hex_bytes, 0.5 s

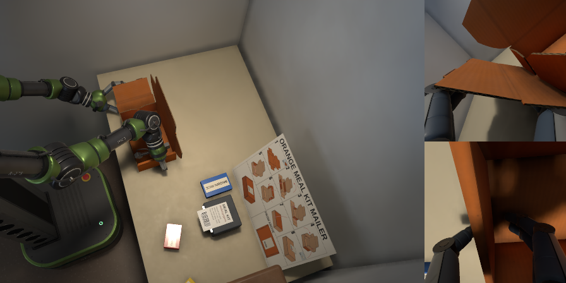R -80 1307 479, 6 100 3, -40 -1 92, 39, tips 0 -29 146, 12 24 146, -12 31 147. L -229 1262 739, 96 2 29, 19 72 -67, 68, tips 0 44 145, 12 -41 147, -12 -41 147. Base. Camera 2106, 9 91 40, 100 -10 0

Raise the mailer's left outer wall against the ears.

8008008008008008008FB8008008008008377FB8007CF7FC9227E58746DDA8FB576A28008118048007DF7FF8007F1800800800800
